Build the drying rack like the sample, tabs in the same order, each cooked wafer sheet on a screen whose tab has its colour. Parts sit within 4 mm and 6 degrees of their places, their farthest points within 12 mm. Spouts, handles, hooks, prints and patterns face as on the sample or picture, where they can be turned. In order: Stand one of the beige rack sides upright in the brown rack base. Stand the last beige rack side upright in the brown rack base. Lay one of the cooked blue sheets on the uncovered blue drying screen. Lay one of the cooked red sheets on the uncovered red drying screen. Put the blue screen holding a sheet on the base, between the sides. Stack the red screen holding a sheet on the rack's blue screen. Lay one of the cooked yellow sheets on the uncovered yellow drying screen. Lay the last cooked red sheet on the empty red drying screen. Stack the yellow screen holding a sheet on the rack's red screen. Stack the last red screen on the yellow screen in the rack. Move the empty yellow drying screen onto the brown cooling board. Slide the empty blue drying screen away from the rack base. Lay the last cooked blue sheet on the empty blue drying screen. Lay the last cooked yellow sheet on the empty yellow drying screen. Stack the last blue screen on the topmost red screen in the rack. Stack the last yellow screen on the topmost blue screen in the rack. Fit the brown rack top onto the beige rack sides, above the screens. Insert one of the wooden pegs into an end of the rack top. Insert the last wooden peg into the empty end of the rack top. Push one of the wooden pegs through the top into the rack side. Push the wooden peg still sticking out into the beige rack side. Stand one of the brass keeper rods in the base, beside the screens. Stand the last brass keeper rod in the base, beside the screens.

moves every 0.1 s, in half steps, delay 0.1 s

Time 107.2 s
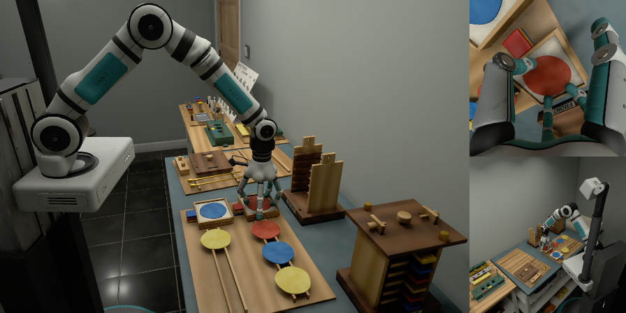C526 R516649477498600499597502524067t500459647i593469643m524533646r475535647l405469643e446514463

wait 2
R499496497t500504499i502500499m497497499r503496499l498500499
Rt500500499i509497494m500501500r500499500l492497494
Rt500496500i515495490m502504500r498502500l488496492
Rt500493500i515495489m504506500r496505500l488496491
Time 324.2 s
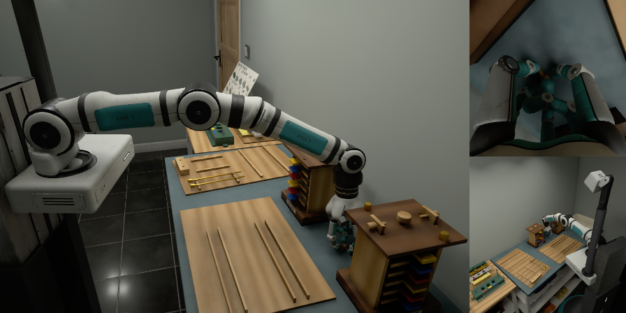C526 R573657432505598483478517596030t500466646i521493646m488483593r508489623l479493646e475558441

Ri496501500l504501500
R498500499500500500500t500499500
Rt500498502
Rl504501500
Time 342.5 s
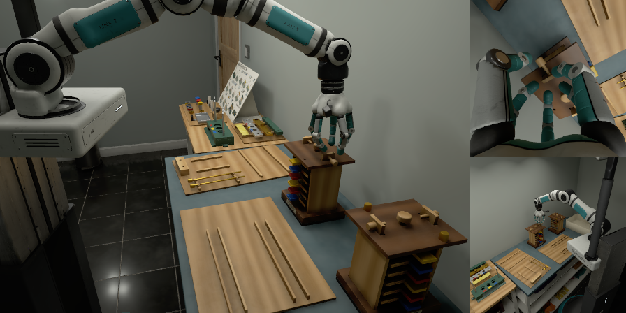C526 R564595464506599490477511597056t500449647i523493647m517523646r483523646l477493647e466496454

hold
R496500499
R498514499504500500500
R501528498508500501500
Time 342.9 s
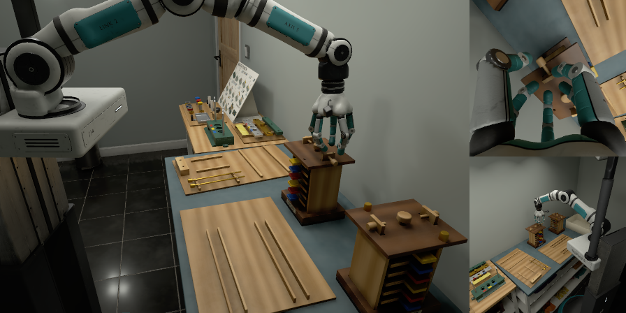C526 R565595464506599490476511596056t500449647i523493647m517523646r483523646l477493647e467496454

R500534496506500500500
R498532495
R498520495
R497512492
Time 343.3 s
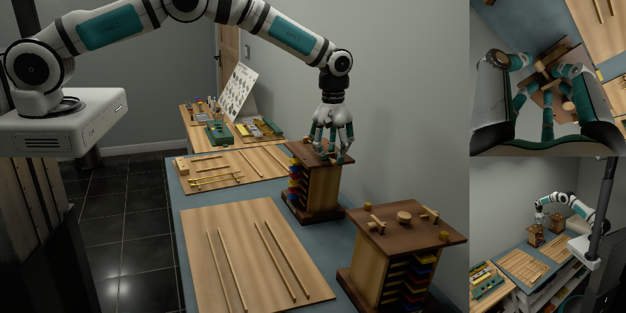C526 R565602464505600494476507597056t500449647i523493647m517523646r483523646l477493647e468499453

R498504495
hold
hold
hold
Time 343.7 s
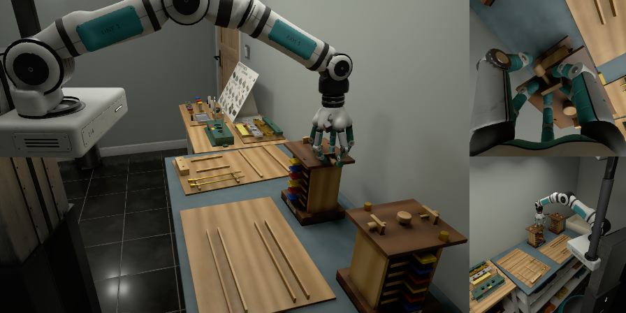C526 R565604464505600494476507597056t500449647i523493647m517523646r483523646l477493647e469500453

R497500497502500501500m501501501
R497500497504500501500
Rm501502501
R497500497502500501500m501503501
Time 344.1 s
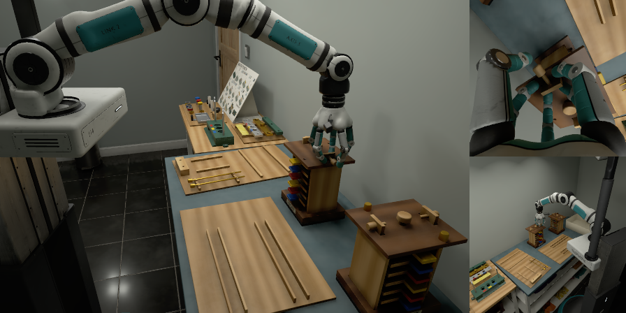C526 R565604464505600495476506597056t500449647i523493647m516523646r483523646l477493647e469501453

Rm501503502
Rm502503502
Rt500511499m502502501r502496500
Rt500515504m501501500
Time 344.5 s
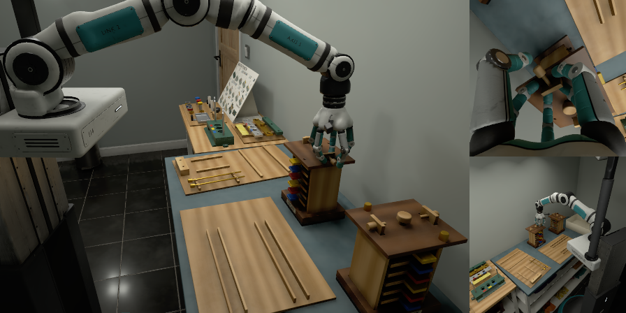C526 R565604463504600496476505597056t500449647i523493647m516523647r483523646l477493647e469501452

Rt500516503m501500500
Rt500519500m497495500r502496500
Rt500522498m495492501r503495500
Rt500521497r504493499
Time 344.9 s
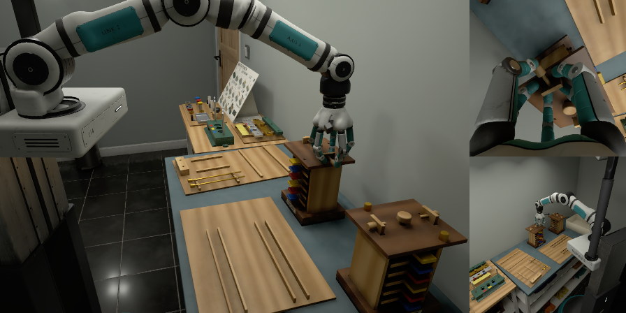C526 R565604463504600496476505597045t500463651i523493647m516523646r485522647l477493647e469501452

Rt500523496m495490499r504491497
Rt500526492m495487496r505488494
Rt500526492m495486493r504487493
Rm498487494r503486493
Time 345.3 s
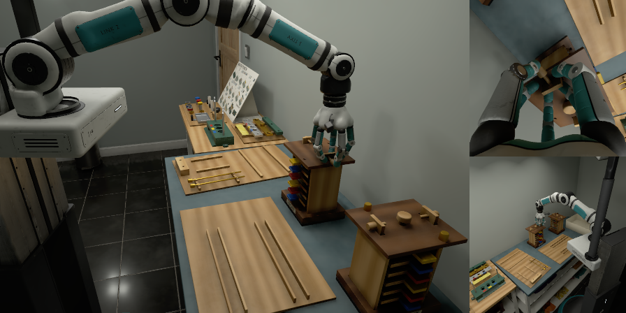C526 R565603463504600496476505597042t500466654i523493647m514522650r485523649l477493647e469501452

Rm501489495r502486493
Rm502489495r502484493
Rm503488494r502482492
R495502502501500498500
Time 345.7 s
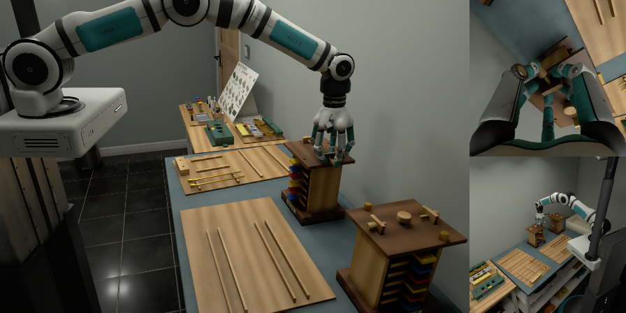C526 R565603463504600495476506597042t500467654i523493647m515522648r486522647l477493647e469501452

R494500504494500498500
R494498504488500498500
R495498502490500498500
R496498500
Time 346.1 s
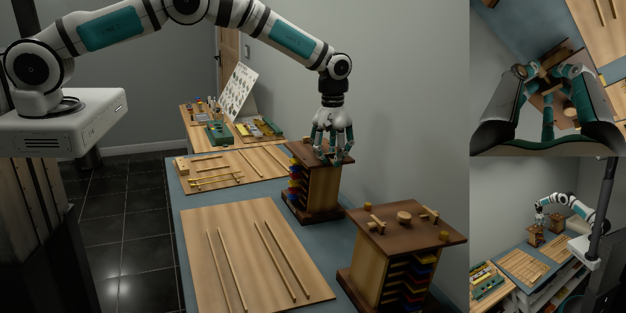C526 R565603463506599490476511596041t500466654i523493647m516521646r486521646l477493647e468500454

hold
hold
R496498500494500498500m496498501r500498501
R496498500487500495500m495497502
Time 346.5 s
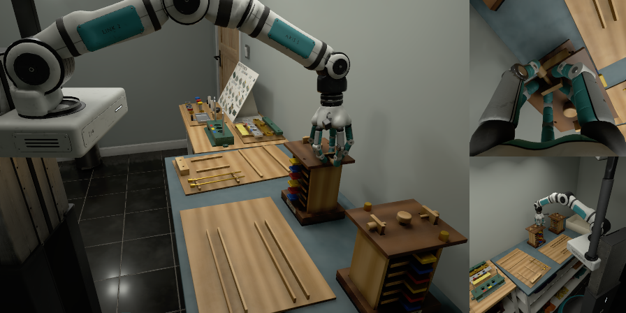C526 R565603463506599488476513596041t500466654i523493647m516521646r486521646l477493647e468500455

Rm493495501r500497501
R498502499496500499500t500517494m493493500r501494499
Rt500519493m494492498r502492497
Rm496491496r503490495
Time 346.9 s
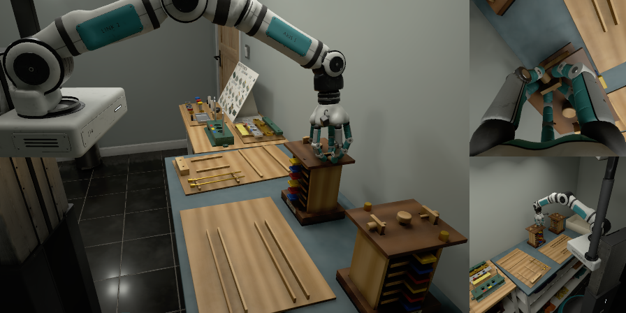C526 R565602464508598483476519595034t500478652i523493647m514521649r484522649l477493647e468500456

R501506498502502501500t500519492m498492495r503489494
R501506496512500502500t500519492m501494496
R500504494522500504500m502495496r504490493
R499504491528500504500t500517493m501496496
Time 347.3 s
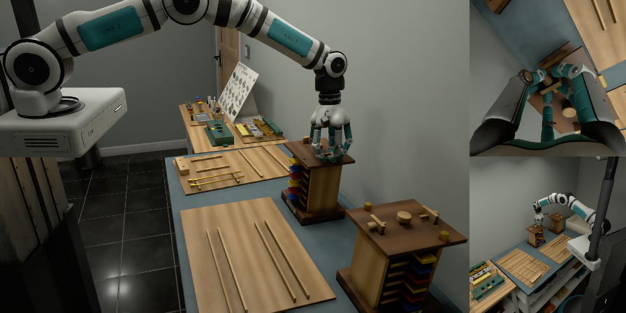C526 R565603464507599486476515596027t500484650i523493647m515519647r486519646l477493647e468501455

R499504491528500506500t500518492r503491496
R498500495518498503500t500518491m499494497r502490497
hold
R497502501502500501500
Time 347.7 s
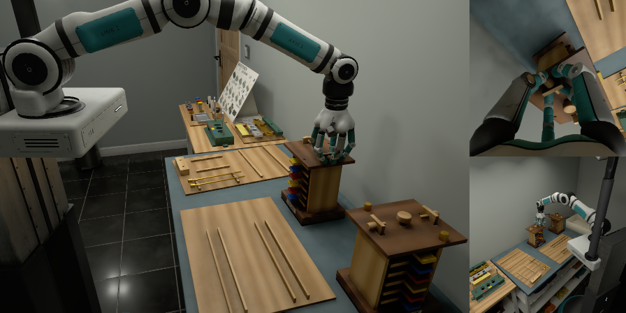C526 R565604463503600503475498597028t500488649i523493647m516523646r486523646l477493647e469502450

hold
hold
Rt500501497m500499500r498502500
Rt500486499i501500500m500499500r497504500
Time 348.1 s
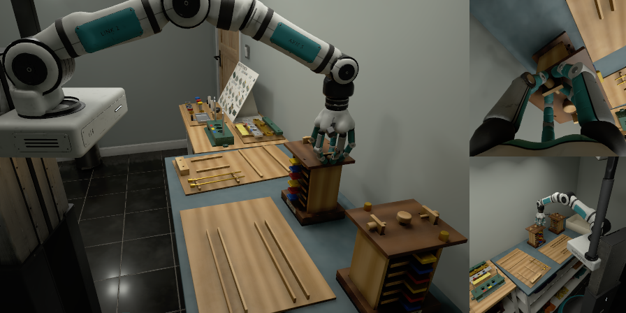C526 R565604463503600503475498597028t500488649i523492647m516523646r486523647l477493647e470502450

Rr496505500
Rt500487498i502501500
R496500499t500483498r500499500
Rt500478500i503502501m500499499r502498500
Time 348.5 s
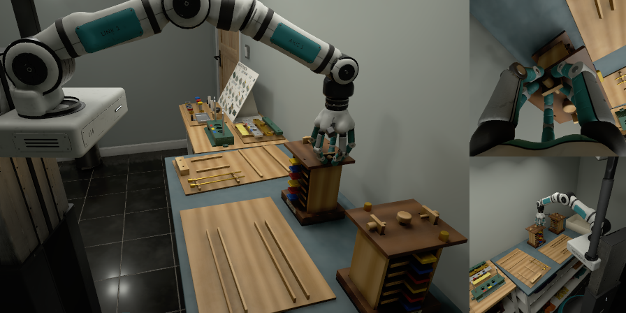C526 R565604463503600503475497597041t500475648i523492646m516523646r483527647l477493647e470502450

Rt500474501i503503501r502497500
Ri503503502
Ri503502502
Ri503501503m499500500
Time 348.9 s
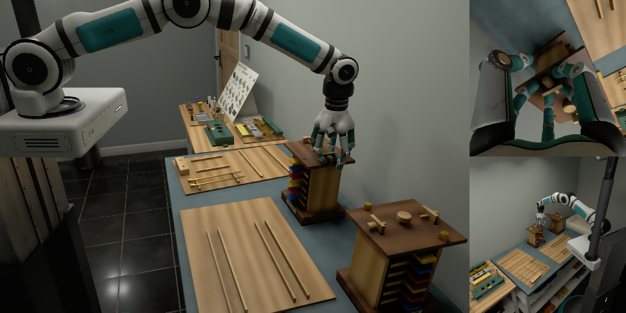C526 R565604463503600503475497597057t500448648i523493646m516523645r485525647l477493647e470502450

Ri504499503
Ri504498502m499500501
R496500499i504497501m500500501
R496486499i505496501
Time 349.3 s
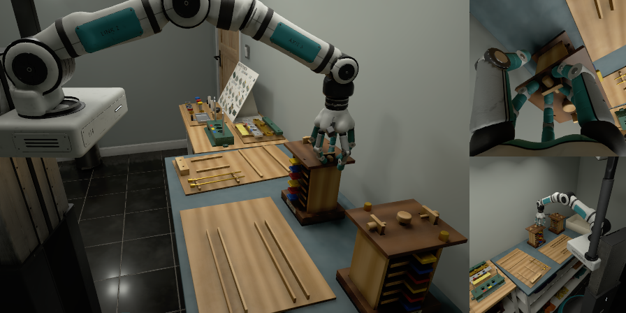C526 R565604463503600503475497597058t500445648i523493647m515523646r485524647l477493647e470502450

R497470497i505496500
R499458497t500501500i501499499m501500500
R497458497t500502500i498502499r499499500
R496472499t500503499i497502499
